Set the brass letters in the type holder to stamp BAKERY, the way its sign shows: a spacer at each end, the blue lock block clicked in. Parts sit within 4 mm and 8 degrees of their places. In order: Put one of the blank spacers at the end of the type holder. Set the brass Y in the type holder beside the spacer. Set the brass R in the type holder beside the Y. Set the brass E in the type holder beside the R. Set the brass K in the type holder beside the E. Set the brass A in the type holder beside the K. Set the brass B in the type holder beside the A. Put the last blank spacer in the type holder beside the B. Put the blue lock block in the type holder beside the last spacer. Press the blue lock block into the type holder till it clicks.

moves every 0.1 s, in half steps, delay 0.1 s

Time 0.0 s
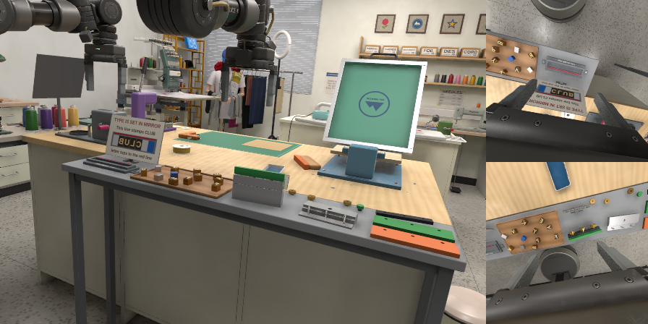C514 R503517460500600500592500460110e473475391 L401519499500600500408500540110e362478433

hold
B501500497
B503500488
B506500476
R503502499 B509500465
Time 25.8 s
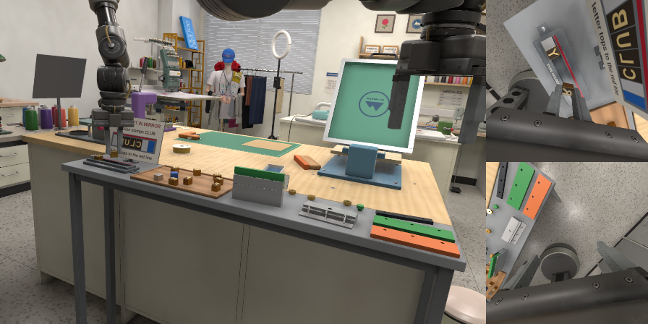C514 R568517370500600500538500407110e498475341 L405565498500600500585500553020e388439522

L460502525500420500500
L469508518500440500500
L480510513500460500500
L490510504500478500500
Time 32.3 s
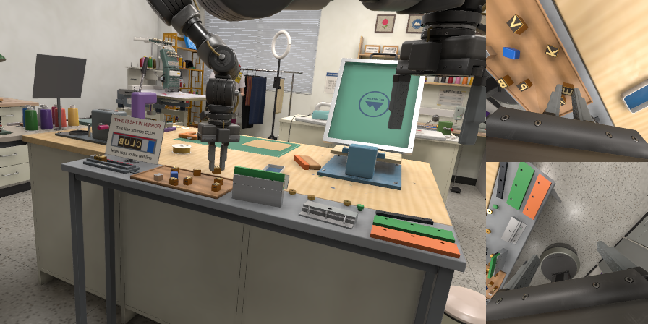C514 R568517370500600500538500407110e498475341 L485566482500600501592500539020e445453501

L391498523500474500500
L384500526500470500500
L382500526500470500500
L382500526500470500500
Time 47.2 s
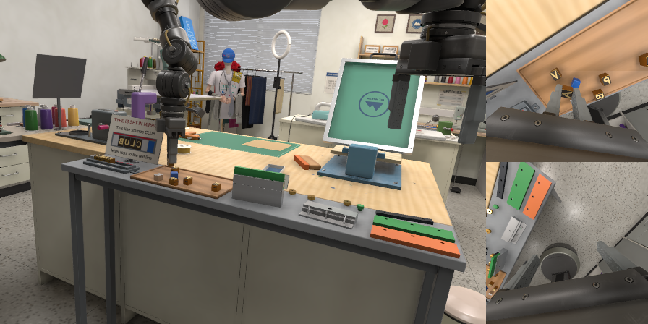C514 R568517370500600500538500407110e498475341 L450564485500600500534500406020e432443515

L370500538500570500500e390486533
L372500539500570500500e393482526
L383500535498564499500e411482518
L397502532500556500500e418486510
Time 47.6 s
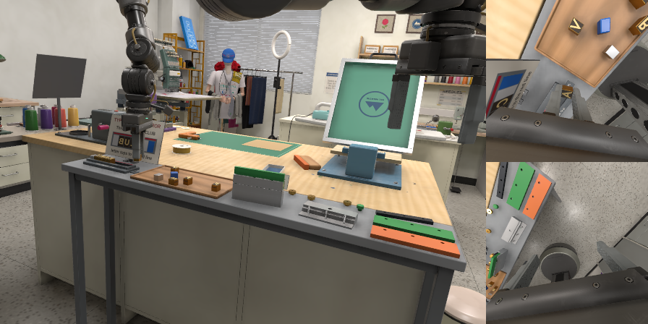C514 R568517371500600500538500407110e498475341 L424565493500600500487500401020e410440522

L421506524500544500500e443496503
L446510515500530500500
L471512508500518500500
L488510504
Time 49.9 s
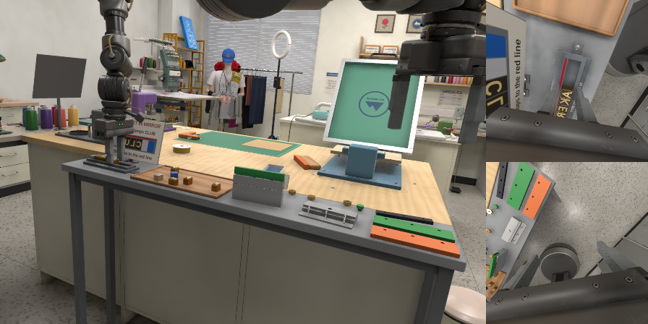C514 R568517370500600500538500407110e498475341 L407571498500600500459500409031e399442521

L501488498
L501478496500498500500
L515474491500488500500
L534476479500472500500
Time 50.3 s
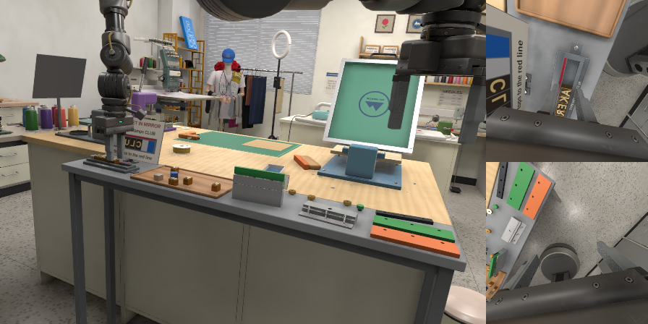C514 R568517370500600500538500407110e498475341 L407568498500600500460500408031e398441522

L568486459500448500500
L595494441500428500500
L612500431500414500500
L613500429500410500500
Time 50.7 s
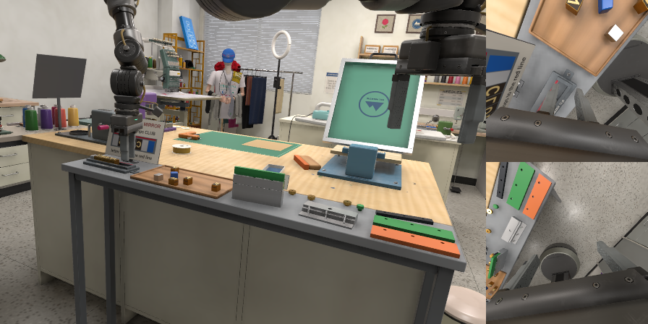C514 R568517370500600500538500407110e498475341 L425566487500600500506500400031e405444520

L613500427500408500500
L610500430500410500500e573546458
L604500434500416500500
L592500442500424500500
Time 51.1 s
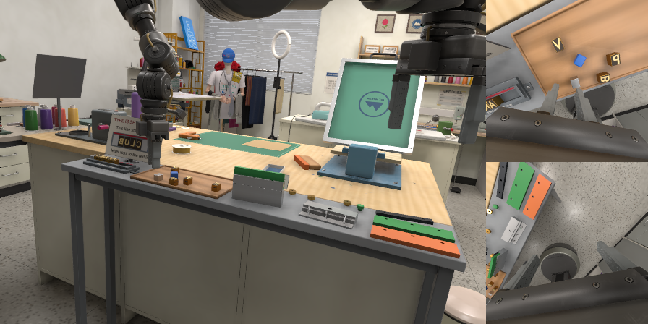C514 R568517370500600500538500407110e498475341 L445566474501600500557500418031e415452514

L571500453499440502500
L547500469500460500500
L526500484500478500500
L511500494
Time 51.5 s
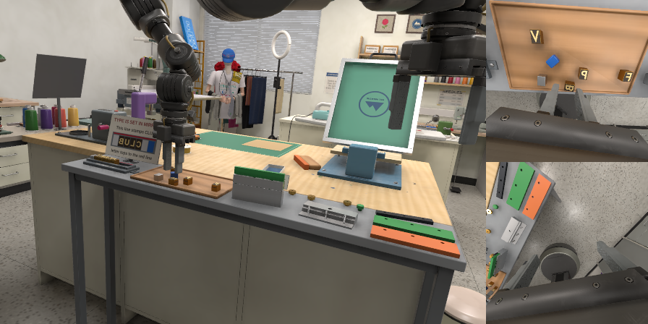C514 R568517370500600500538500407110e498475341 L458566466500600500583500445031e425458506

L503500499500498500500
hold
hold
L500506500500498500500
L499516502
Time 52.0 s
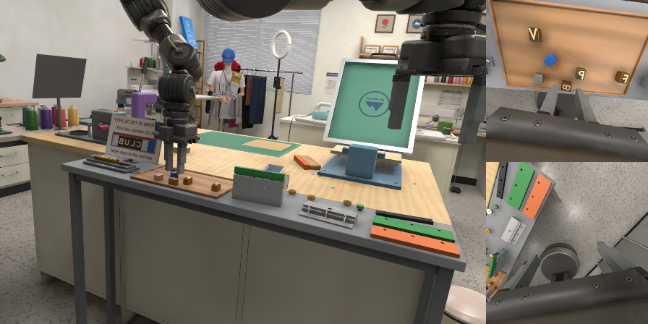C514 R568517370500600500538500407110e498475341 L459566466500600500585500447031e426459505

L500526500
L500530500
L501524498
L500514500500500500469
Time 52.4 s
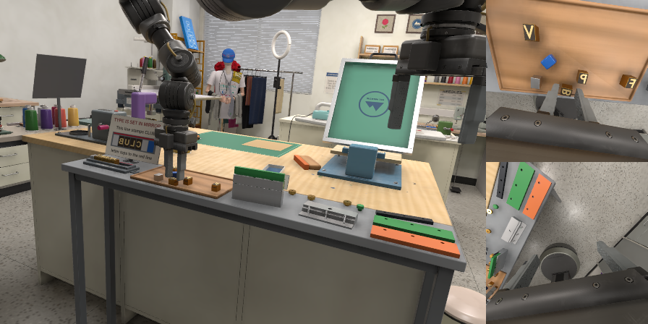C514 R568517370500600500538500407110e498475341 L459571466500600500585500447031e426461503

hold
hold
hold
hold
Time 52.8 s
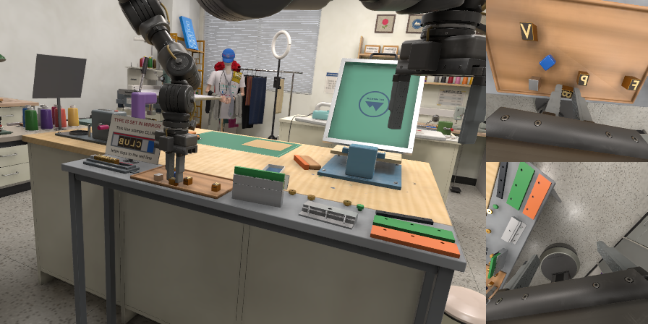C514 R568517370500600500538500407110e498475341 L459572466500600500585500447021e426462502

hold
L498498499
L498486499
L498474499
L494464504500506500500
L482460512500516500500
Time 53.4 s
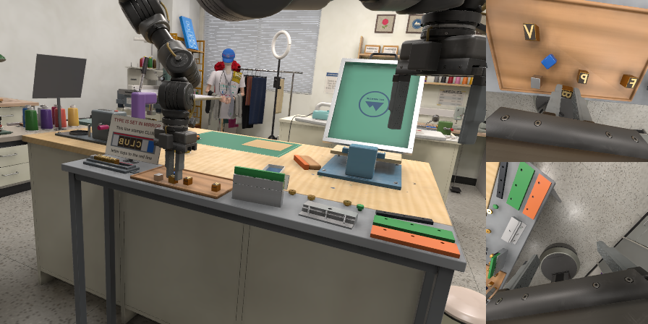C514 R568517370500600500538500407110e498475341 L459570466500600500585500447020e426461504

L453472531500542500500
L424488549500568500500
L401498564500586500500
L392498571500594500500e439446551
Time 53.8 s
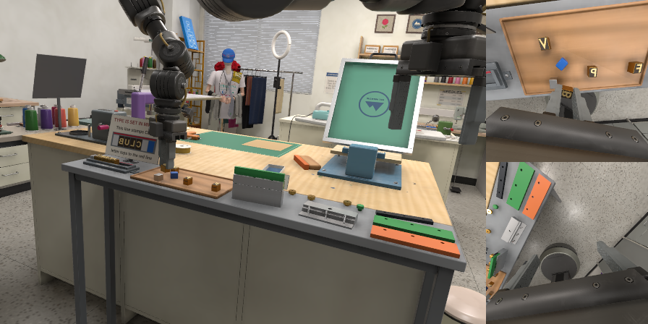C514 R569517370500600500538500407110e498475341 L450565471500600500568500426020e420454511

L387500571500598500500
L391500568498596499500
L396500566500592500500
L410502558500582500500
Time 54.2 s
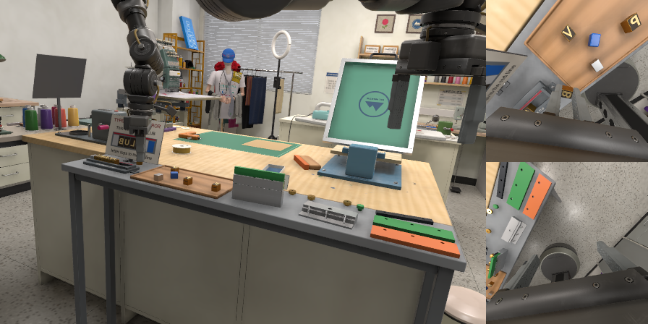C514 R568517371500600500538500407110e498475341 L428565485500600500508500400020e407444520

L431508543500564500500
L453512531500542500500
L474510516500524500500
L488508508
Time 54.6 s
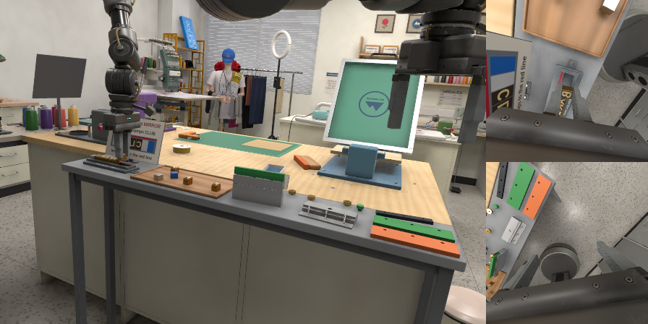C514 R568517370500600500538500407110e498475341 L413566495500600500463500407020e399440522

L497506501502504501500
hold
hold
hold
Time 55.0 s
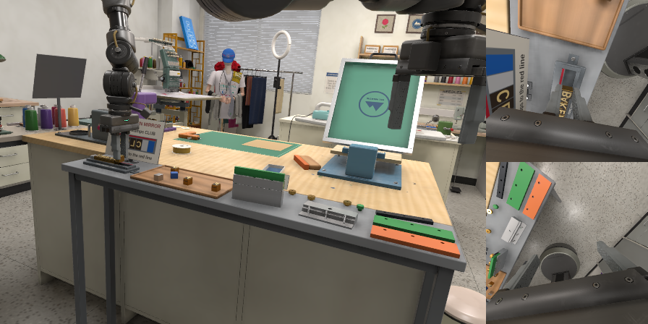C514 R568517370500600500538500407110e498475341 L412567496500600500458500409020e399440522

L500504500
L500508500
L498512499
L498512499
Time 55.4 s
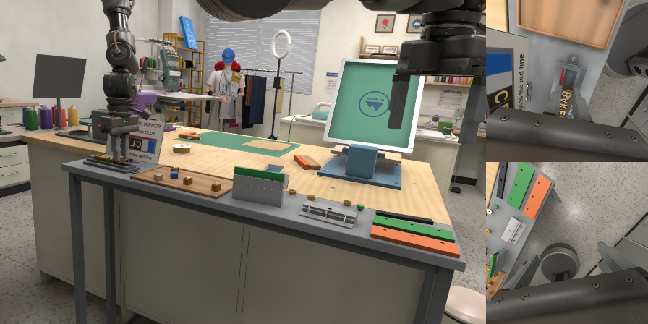C514 R568517370500600500538500407110e498475341 L412569496500600500458500409020e400442521

L497512501
L497510501
L496506500
L496502500498500499511
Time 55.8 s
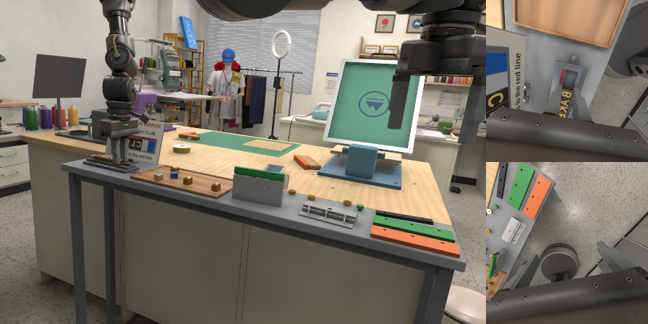C514 R568517370500600500538500407110e498475341 L411571496500600500458500409020e400443521

hold
hold
hold
L500498500
L500488500
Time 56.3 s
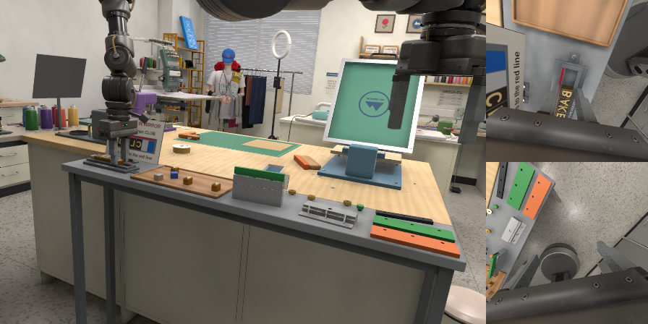C514 R568517370500600500538500407110e498475341 L411571496501600500458500409031e400443521

L503478497
L515474491
L532476480500502500500
L561486462500504500500e545506496
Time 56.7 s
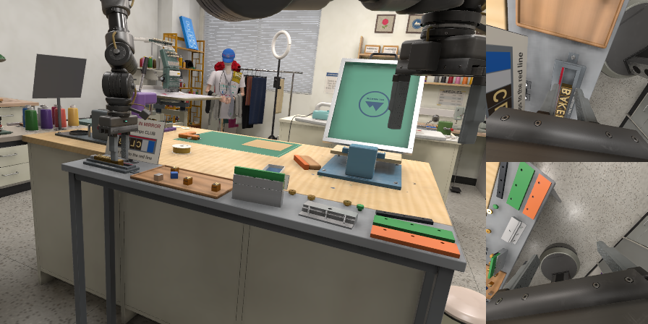C514 R568517370500600500538500407110e498475341 L412568496500600500458500409031e399441522

L584494446
L602500435502506501500
L601500437501506503500
L596500439500506500500
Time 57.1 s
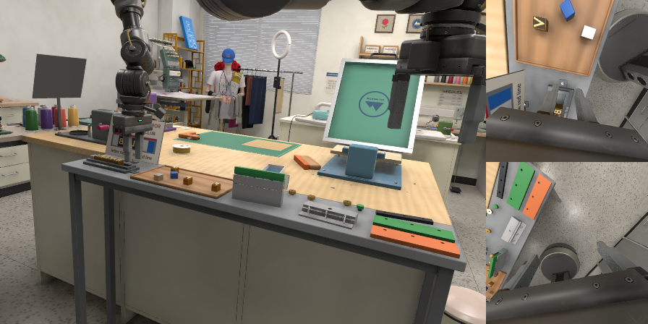C514 R568517370500600500538500407110e498475341 L429566484500600500455500411031e414445518

L582500447500504500500
L562500458500504500500
L544500472
L525500486500502500500
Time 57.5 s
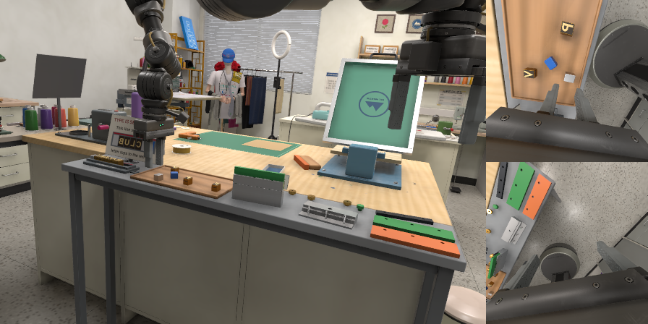C514 R568517370500600500538500407110e498475341 L445566475500600500452500412031e425449513

L511500494
hold
hold
hold
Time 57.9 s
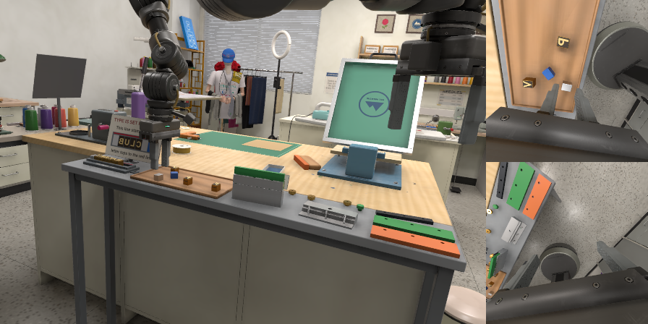C514 R568517370500600500538500407110e498475341 L447566473500600500452500412031e427450512

L498506499
L498516499
L500526500
L500530500
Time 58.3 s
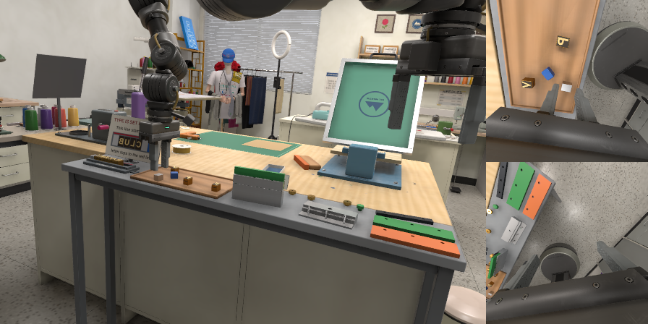C514 R568517370500600500538500407110e498475341 L447568473500600500452500412031e427451511

L498524499
L500514500
hold
hold
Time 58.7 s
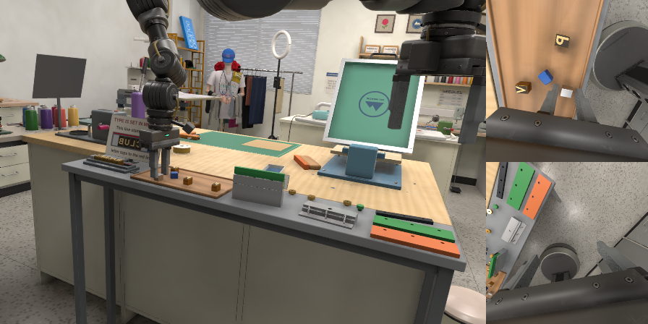C514 R568517370500600500538500407110e498475341 L447572473500600500452500412031e427453509

hold
L500500500500500500469
hold
hold
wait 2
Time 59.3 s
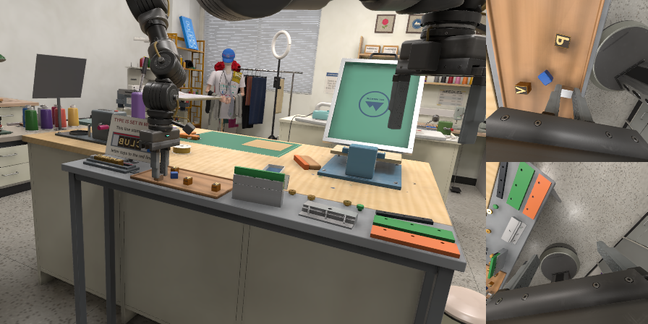C514 R568517370500600500538500407110e498475341 L447572473500600500452500412021e427454509

hold
L498492499
L498480499
L497468503
L493460508500498500500
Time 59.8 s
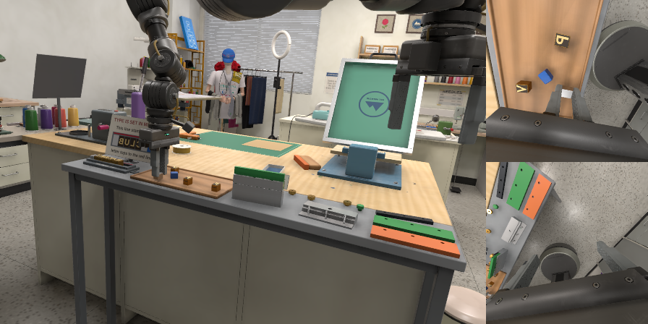C514 R568517370500600500538500407110e498475341 L447571473500600500452500412020e427453510

L473466519
L445482536500496500500
L421494552500494500500
L407498560500494500500e429470532
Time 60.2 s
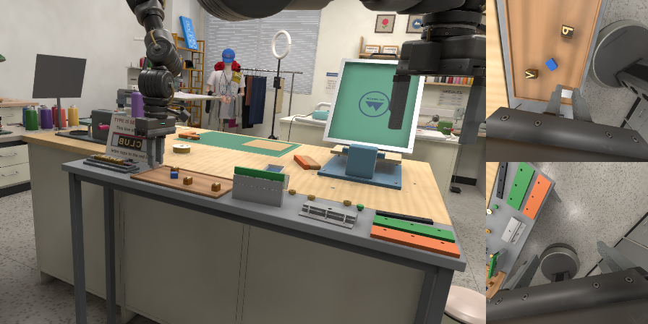C514 R569517370500600500538500407110e498475341 L442565477500600500453500412020e421447516

L407500560500494500500
L413502555500494500500
L432506546
L452510534500498500500
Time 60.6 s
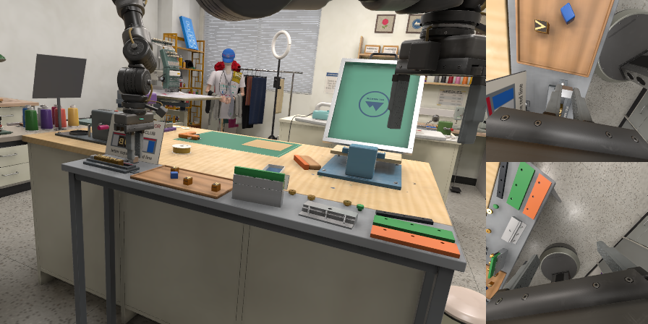C514 R568517371500600500538500407110e498475341 L423565489500600500457500410020e407442521

L470512520500498500500
L485510509
L494508504
L498504499
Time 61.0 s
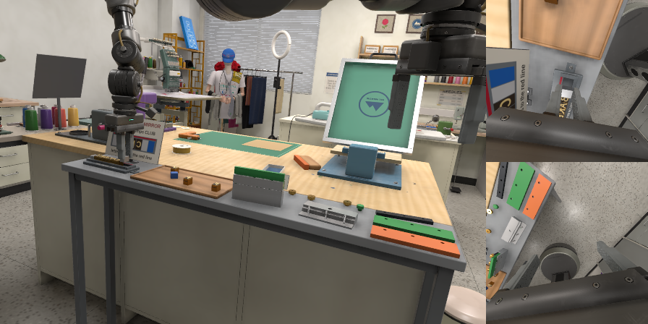C514 R568517370500600500538500407110e498475341 L416567494500600500458500409020e402441522

hold
hold
hold
L500504500
L500508500
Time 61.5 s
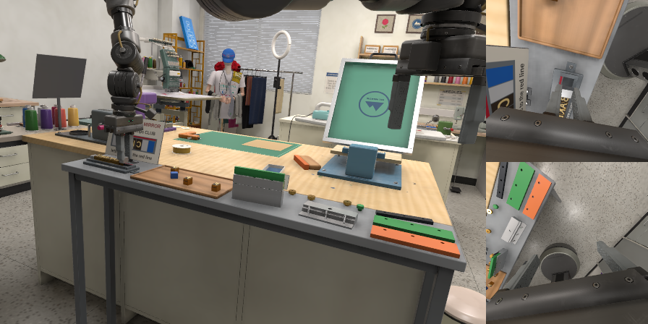C514 R568517370500600500538500407110e498475341 L416567494500600500458500409020e402441522

L500512500
L499514502
L496514500
L495510502
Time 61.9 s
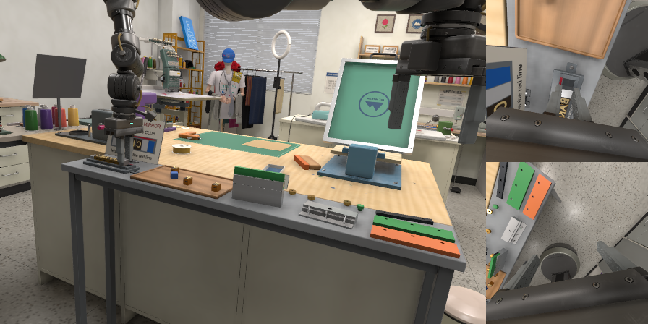C514 R568517370500600500538500407110e498475341 L416570494500600500458500409020e403443521

L496506500
L497502501
hold
hold
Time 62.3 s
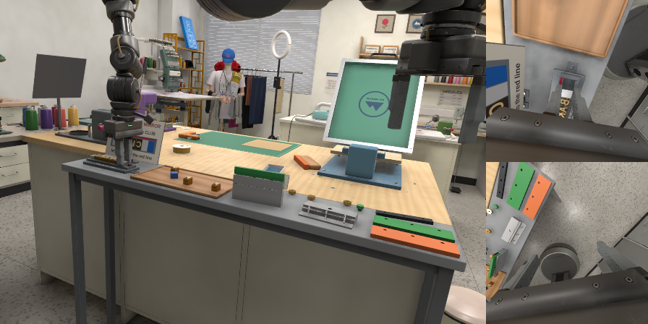C514 R568517370500600500538500407110e498475341 L415571495500600500458500409020e403444520

hold
L500500500500500500511
hold
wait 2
L500494500
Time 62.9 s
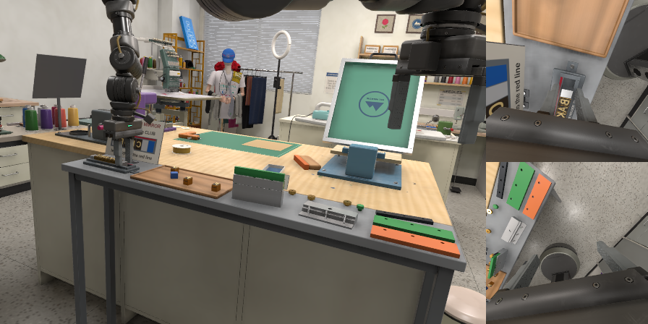C514 R568517370500600500538500407110e498475341 L415571495500600500458500409031e402444520

L500484500
L505476498500492500500
L513474494500480500500
L526482489500458500500
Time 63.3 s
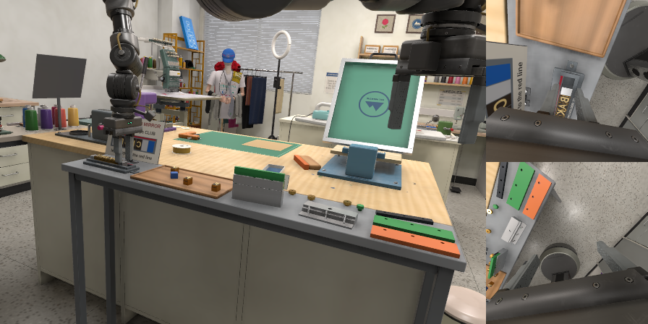C514 R568517370500600500538500407110e498475341 L415568495500600500460500408031e402442521

L545492486500430500500
L558498480500412500500
L563500478500404500500e526520489
L562500475500402500500e529520488
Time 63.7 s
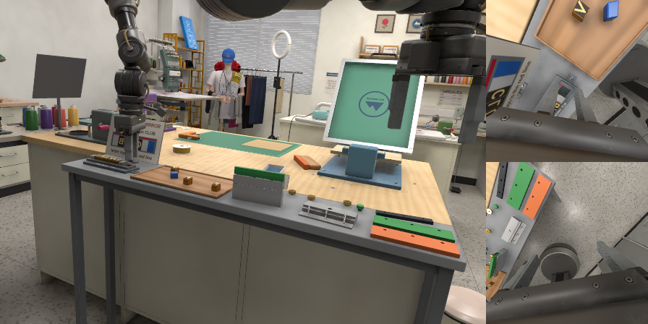C514 R568517370500600500538500407110e498475341 L423566492500600500502500400031e403443521

L564500476500398500500
L561500477500398500500
L563500478500400500500
L564500476500400500500
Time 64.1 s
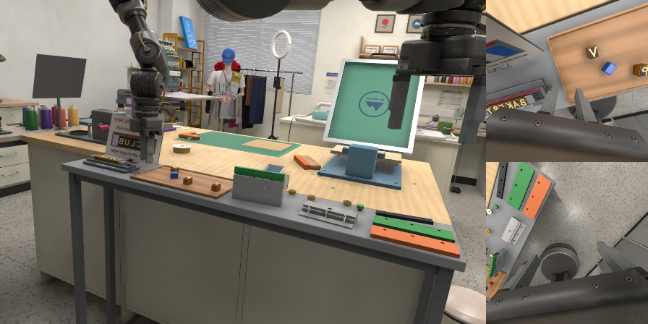C514 R568517370500600500538500407110e498475341 L436566487500600500565500424031e408447518

L563500478500400500500
L560498479500404500500
L555498481500414500500
L545500484500428500500
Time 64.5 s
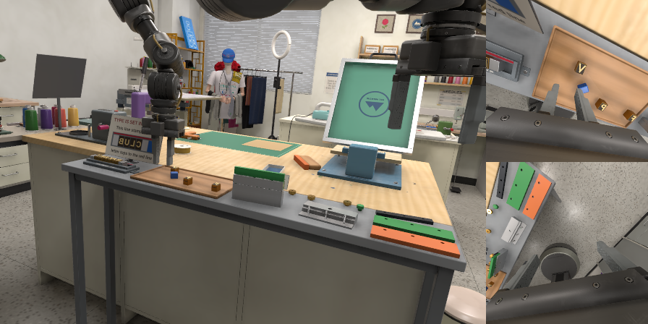C514 R568517370500600500538500407110e498475341 L448566483500600500599500483031e412453513

L533500487500448500500e521514485
L519500490500468500500
L510500497500484500500
L503500499500494500500
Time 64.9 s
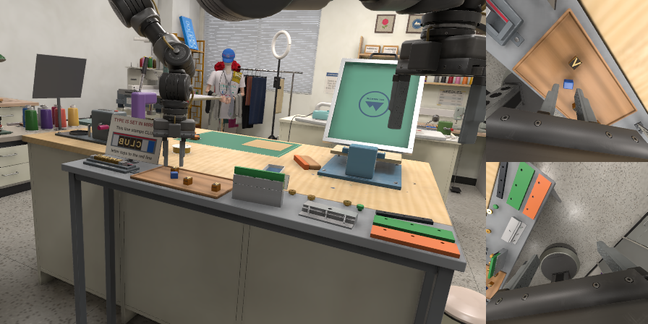C514 R568517370500600500538500407110e498475341 L455566480500600500597500522031e416457510

hold
hold
hold
L501508498500494500500
L503516499500488500500
